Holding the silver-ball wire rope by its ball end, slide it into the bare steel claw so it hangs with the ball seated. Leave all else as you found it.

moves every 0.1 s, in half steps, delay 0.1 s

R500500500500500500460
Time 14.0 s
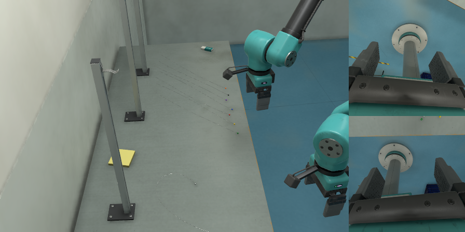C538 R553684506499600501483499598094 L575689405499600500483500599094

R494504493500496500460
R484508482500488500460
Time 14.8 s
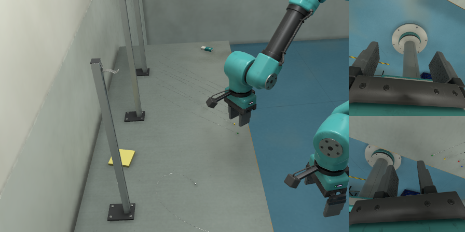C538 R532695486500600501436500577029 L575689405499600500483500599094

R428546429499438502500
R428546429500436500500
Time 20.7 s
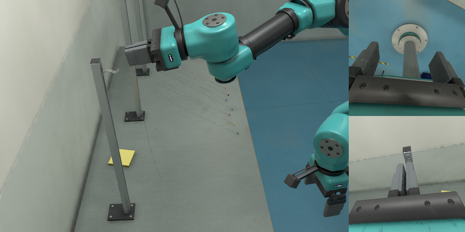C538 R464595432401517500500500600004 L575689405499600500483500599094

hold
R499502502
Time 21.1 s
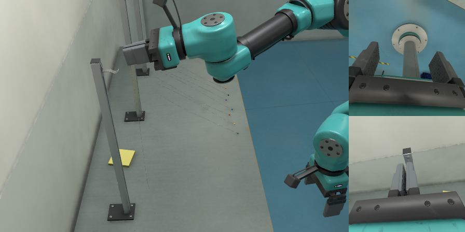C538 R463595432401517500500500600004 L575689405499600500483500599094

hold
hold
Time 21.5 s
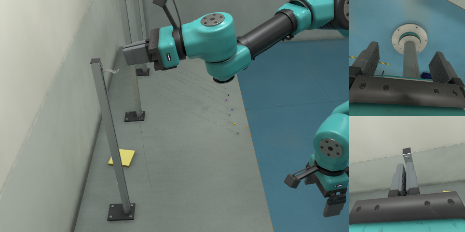C538 R463595432401517500500500600004 L575689405499600500483500599094

hold
R496502500500502500500
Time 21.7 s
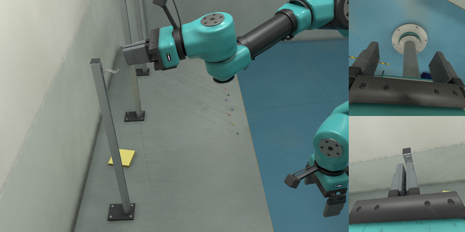C538 R463595432401517500500500600004 L575689405499600500483500599094

R491504501
R487508499
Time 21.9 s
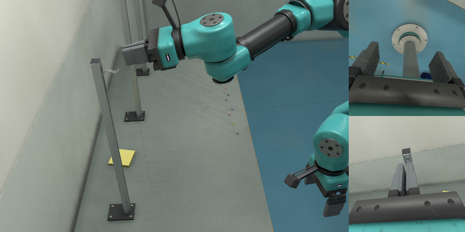C538 R462596432401517501501500600004 L575689405499600500483500599094

R485510500
R482510501
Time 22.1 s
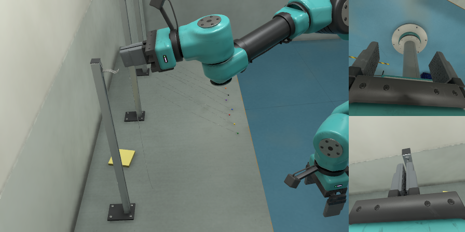C538 R461597432401517501501500600004 L575689405499600500483500599094

R484506502
R485504500
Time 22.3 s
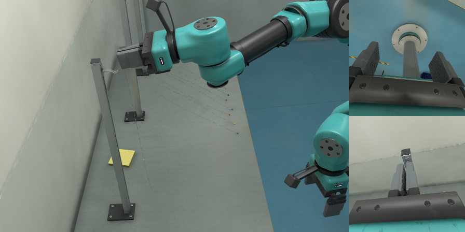C538 R459598432402517501501500600004 L575689405499600500483500599094

R485504500
R486506498
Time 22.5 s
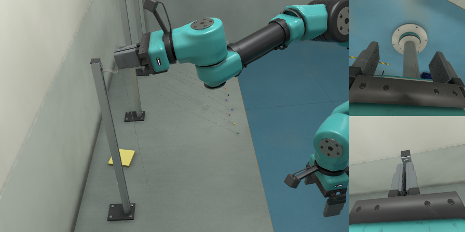C538 R457598432402517501501500600004 L575689405499600500483500599094

R489502500
R492502499
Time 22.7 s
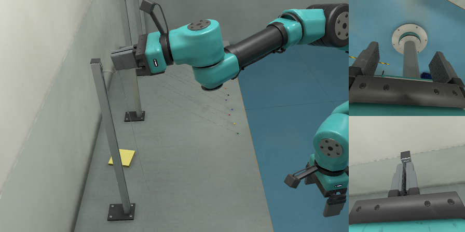C538 R456599432402517501501500600004 L575689405499600500483500599094

R493500501
hold
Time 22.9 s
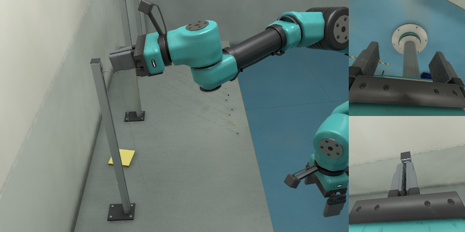C538 R455599432401517501501500600004 L575689405499600500483500599094

hold
hold
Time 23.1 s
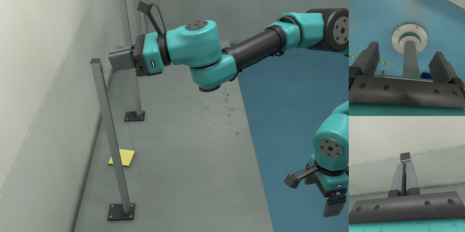C538 R455599432401517501501500600004 L575689405499600500483500599094

hold
hold
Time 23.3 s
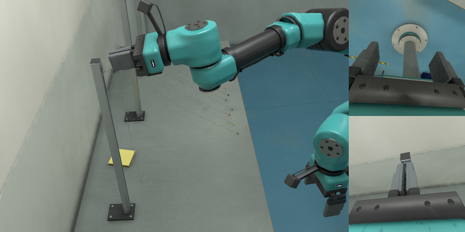C538 R455599432401517501501500600004 L575689405499600500483500599094

hold
hold
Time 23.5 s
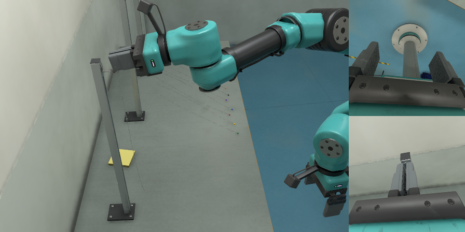C538 R455599432401517501501500600004 L575689405499600500483500599094

hold
hold
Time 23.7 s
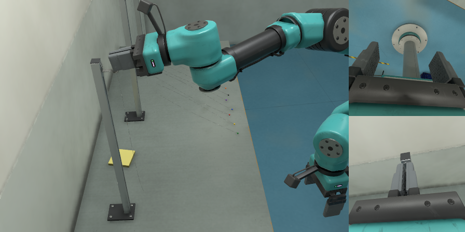C538 R455599432401517501501500600004 L575689405499600500483500599094

hold
hold
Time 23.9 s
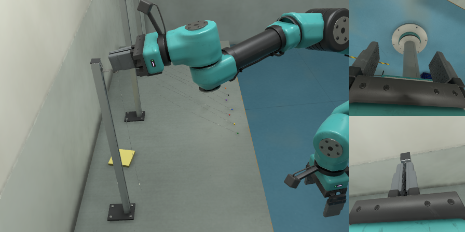C538 R455599432401517501501500600004 L575689405499600500483500599094

hold
R501504498
R499506497
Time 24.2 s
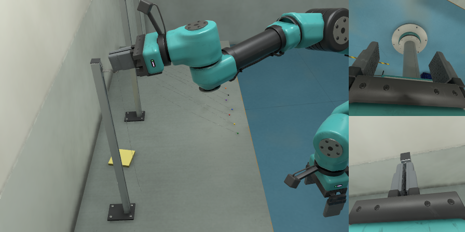C538 R455599432401517501501500600004 L575689405499600500483500599094

hold
R500502500500500500512
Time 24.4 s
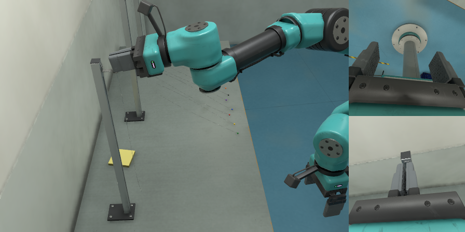C538 R455599432401517501501500600004 L575689405499600500483500599094

hold
hold
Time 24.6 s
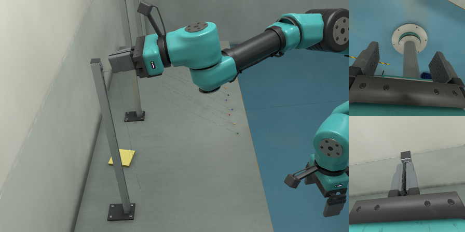C538 R455599432401517501501500600012 L575689405499600500483500599094

hold
R500498500500500500540
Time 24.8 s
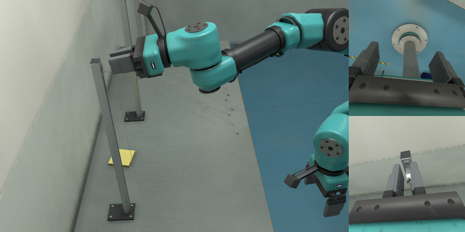C538 R455600432401517501501500600016 L575689405499600500483500599094

R506492500501500498540
R515484500502500496540
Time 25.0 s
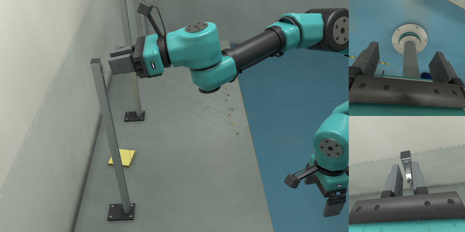C538 R455599432402517501501500600029 L575689405499600500483500599094

R533476499501500492540
R552472500501500487540
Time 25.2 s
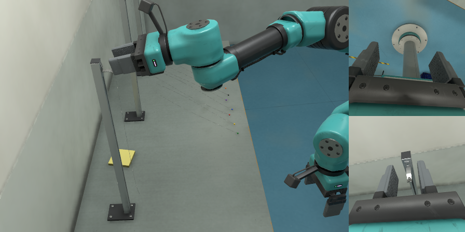C538 R457597432402519501501500600047 L575689405499600500483500599094

R572468500500500485540
R581474499499500482533
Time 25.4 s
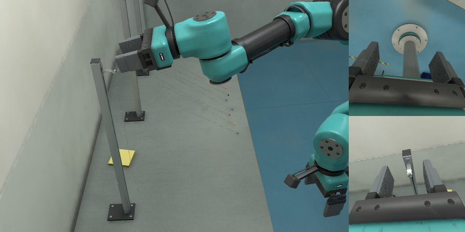C538 R464594432403524501501500600065 L575689405499600500483500599094

R578480500500500480500
R565486501501500483500
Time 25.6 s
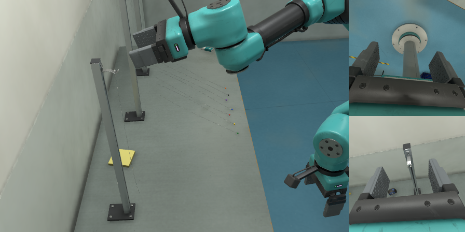C538 R473591432405530501501500600083 L575689405499600500483500599094

R546492500500500489500
R530496500499502493500
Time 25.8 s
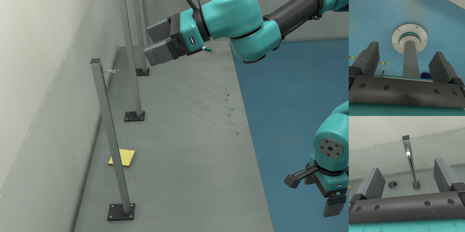C538 R480590432407535501501500600094 L575689405499600500483500599094

R513500499500502496500
hold
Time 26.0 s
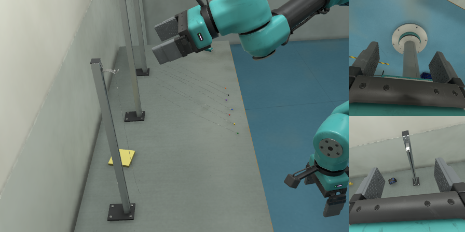C538 R482590432407537501501500600094 L575689405499600500483500599094

hold
hold
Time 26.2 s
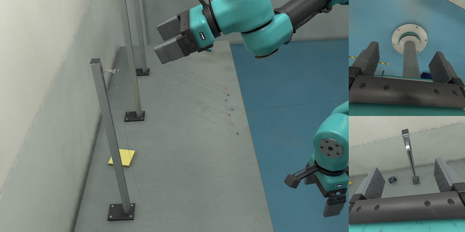C538 R482590432407538501501500600094 L575689405499600500483500599094

R500500500
hold
